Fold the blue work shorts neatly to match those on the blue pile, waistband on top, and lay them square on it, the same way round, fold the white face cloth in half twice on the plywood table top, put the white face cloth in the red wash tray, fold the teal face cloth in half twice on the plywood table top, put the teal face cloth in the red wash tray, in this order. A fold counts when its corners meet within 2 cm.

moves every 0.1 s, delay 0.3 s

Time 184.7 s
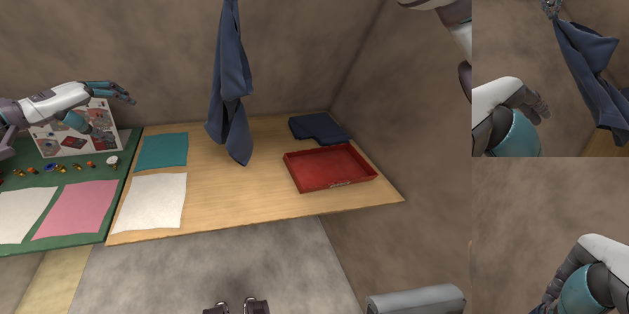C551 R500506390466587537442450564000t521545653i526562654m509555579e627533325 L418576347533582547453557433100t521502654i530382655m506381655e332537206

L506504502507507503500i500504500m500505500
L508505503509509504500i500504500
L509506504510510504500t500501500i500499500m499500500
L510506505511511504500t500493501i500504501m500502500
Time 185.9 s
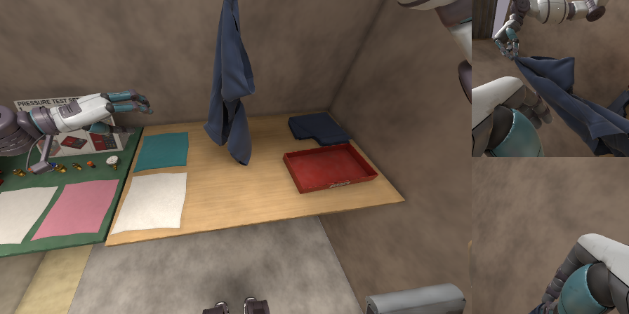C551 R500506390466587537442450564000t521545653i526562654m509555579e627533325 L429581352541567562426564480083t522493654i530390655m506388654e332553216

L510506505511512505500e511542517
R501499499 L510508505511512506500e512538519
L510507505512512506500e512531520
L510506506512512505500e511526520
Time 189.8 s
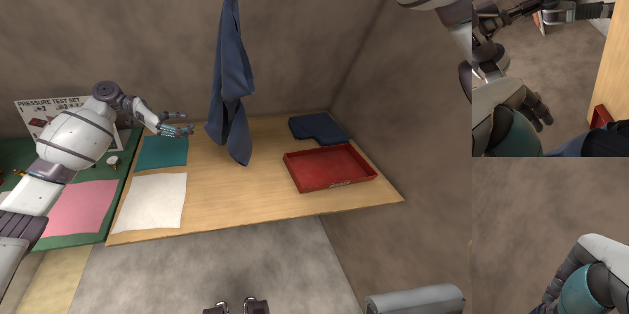C551 R500506390467587537442450564000t521545653i526562654m509555579e627533325 L458601374587532537461501592071t522488653i530396655m506397654e368605275

L520511510500506500500
L521509509
L522508506
L521507505
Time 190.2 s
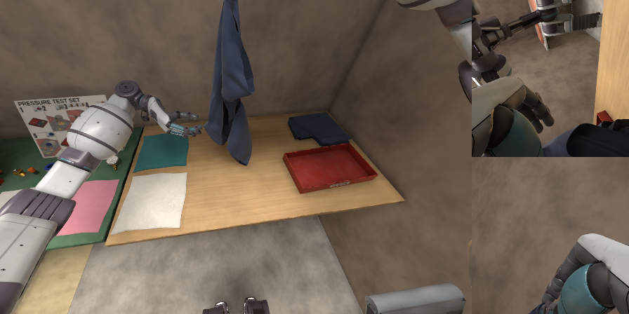C551 R500506390467587537442450564000t521545653i526562654m509555579e627533325 L465606379592530525474501596066t522485653i530399655m506398654e378605287

L518505503
L513503502e504500504
L507502501
hold
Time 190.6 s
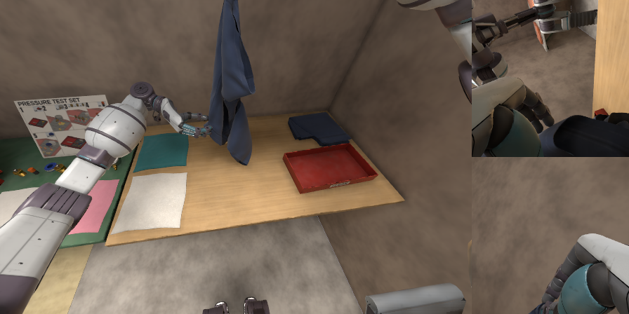C551 R500506390466587537442450564000t521545653i526562654m509555579e627533325 L474609382592531524474501597066t522485653i530399655m506399654e385607292

hold
hold
hold
hold
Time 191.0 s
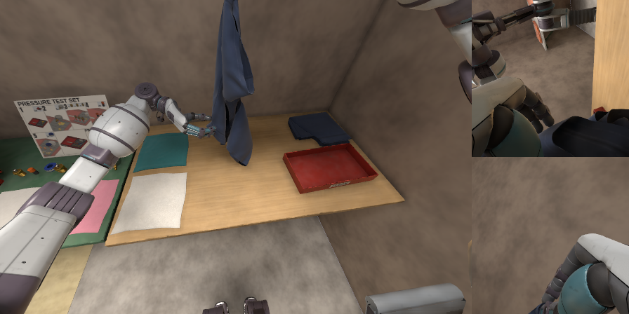C551 R500506390466587537442450564000t521545653i526562654m509555579e627533325 L477610382592531524474501597066t522485653i530399655m506399654e386607293

hold
hold
hold
hold
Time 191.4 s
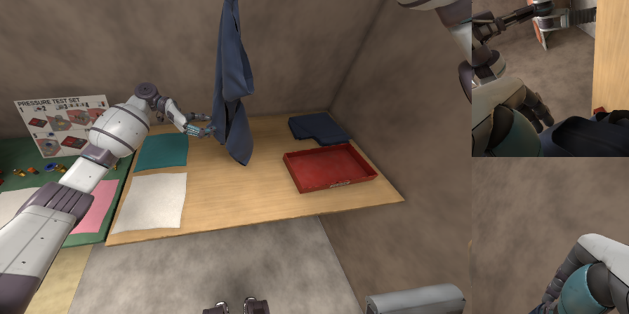C551 R500506390466587537442450564000t521545653i526562654m509555579e627533325 L477610382592531525474501597066t522485653i530399655m506399654e386607293

hold
hold
hold
hold
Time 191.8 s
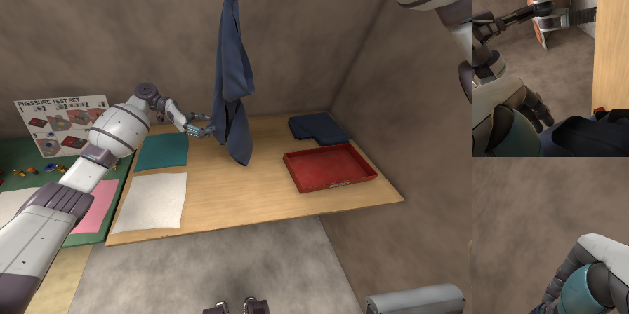C551 R500506390466587537442450564000t521545653i526562654m509555579e627533325 L477609382592531525474501597066t522485653i530399655m506399654e386607293

hold
hold
hold
hold
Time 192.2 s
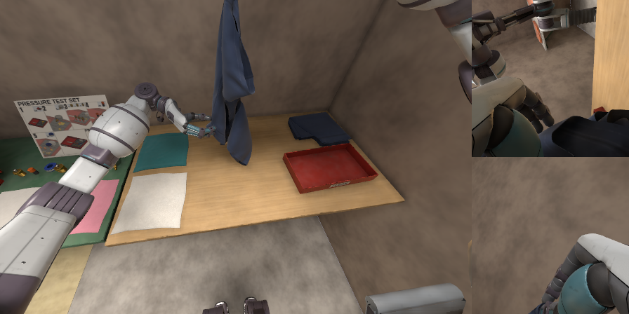C551 R500506390466587537442450564000t521545653i526562654m509555579e627533325 L477610382592531525474501597066t522485653i530399655m506399654e386607293

hold
hold
hold
hold
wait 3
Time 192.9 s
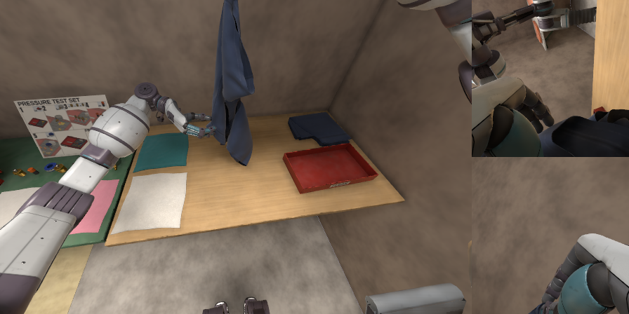C551 R500506390466587537442450564000t521545653i526562654m509555579e627533325 L477609382592531525474501597066t522485653i530399655m506399654e386607293

hold
hold
hold
hold
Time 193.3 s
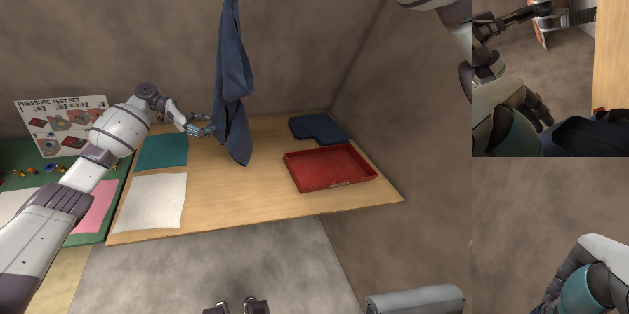C551 R500506390466587537442450564000t521545653i526562654m509555579e627533325 L477609382592531525474501597066t522485653i530399655m506399654e386607293

hold
hold
hold
hold
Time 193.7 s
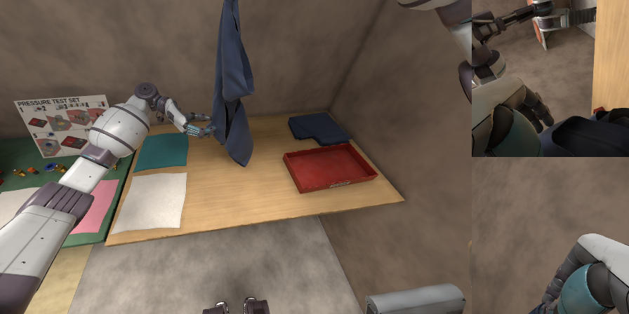C551 R500506390466587537442450564000t521545653i526562654m509555579e627533325 L477609382592531525474501597066t522485653i530399655m506399654e386607293

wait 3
L501500500t500497500i500504500m500504500
L503501501t500495500i500505500m500505500
L504501501i500505500m500505500
L503501501t500496500i500505500m500505500
Lt500496500i500505500m500505500
Li500505500m500505500
L500500499t499496500i500505500m500505500
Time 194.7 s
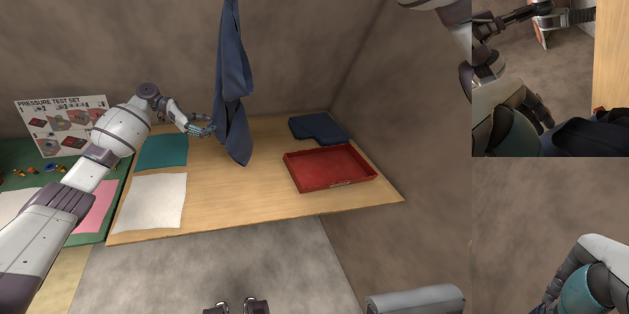C551 R500506390466587537442450564000t521545653i526562654m509555579e627533325 L478610383592531524474501597056t522481653i530404655m506404655e387607293

Lt499496500i500505500m500505500
Lt500496500i500505500m500505500
Lt500496500i500505500m500505500
Lt500496500i500505500m500505500
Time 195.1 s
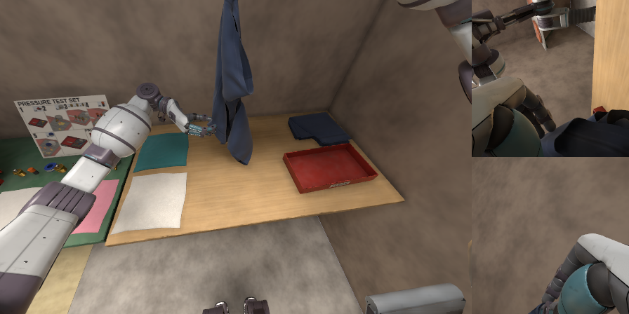C551 R500506390466587537442450564000t521545653i526562654m509555579e627533325 L478610383592531524474501597046t521477653i530410655m506410654e387607294

Lt500496500i500505500m500505500
Lt500495500i500505500m500505500
Lt500495500i500505500m500505500
Lt500495500i500505500m500505500
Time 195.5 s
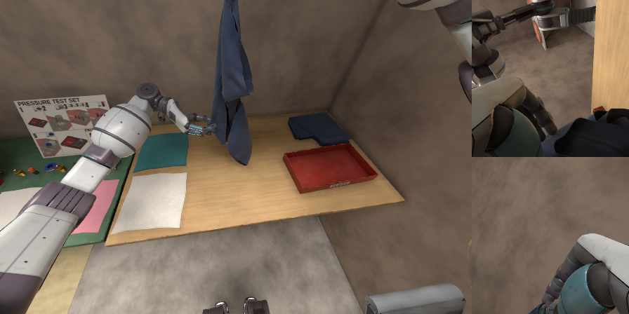C551 R500506390466587537442450564000t521545653i526562654m509555579e627533325 L478610383592531525474501597035t521472653i530417655m506417655e387607293

Lt500495500i500505500m500505500
Lt500495500i500506500m500505500
Lt500495500i500506500m500505500
Lt500495500i500506500m500505500
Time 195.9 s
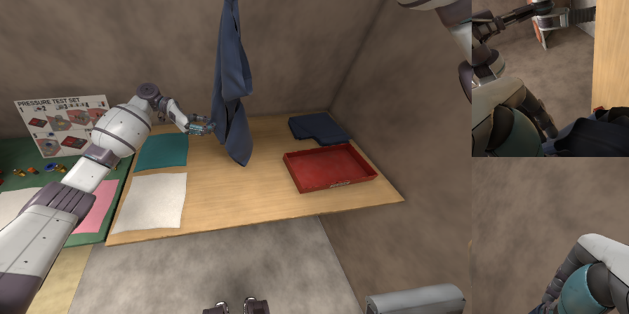C551 R500506390466587537442450564000t521545653i526562654m509555579e627533325 L478610383592531525474501597023t522466653i530423655m506423655e387607293

Lt500495500i500506500m500505500
Lt500495500i500506500m500506500
Lt499495500i500506500m500506500
Lt499495500i500507499m500506500
